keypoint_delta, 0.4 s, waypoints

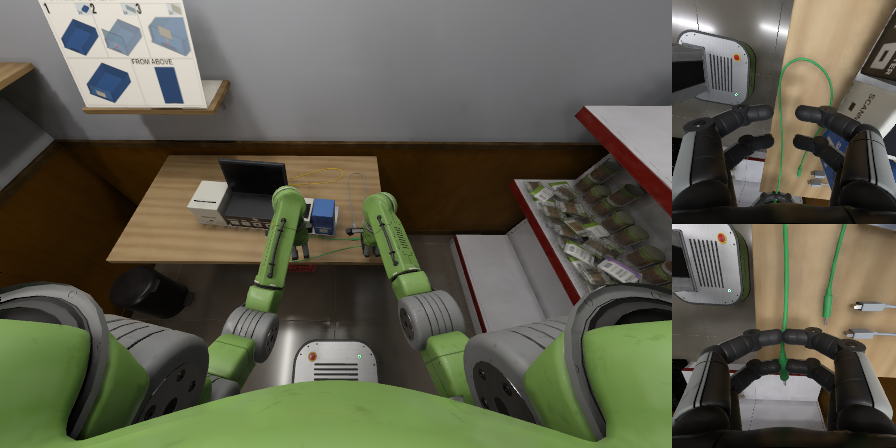R 122 758 378, -1 100 1, -9 -1 100, 0, tips 19 -7 130, 18 6 130, -18 9 129, -18 -11 129. L -122 707 351, -1 100 0, -17 0 99, 21, tips 18 18 130, 18 -18 130, -18 -18 130, -18 18 130. Base. Camera 806, 0 84 53, 100 0 0

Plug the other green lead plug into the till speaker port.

R589491504501499497502500498t500517487i500474479m500476482r500524482 L610510503497500502503499494t500500500i500500500m500500500r500500500 B500500500
